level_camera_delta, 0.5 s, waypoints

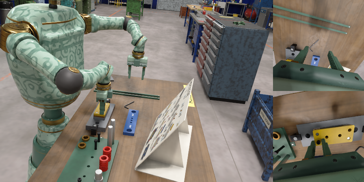R -118 589 1028, -1 100 0, 1 0 100, 22. L 41 499 1290, 0 100 -1, 100 0 -10, 66. Base. Camera 663, 4 42 91, 100 -9 0

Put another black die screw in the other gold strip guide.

R499477484500499500500 L500500500 B500500500
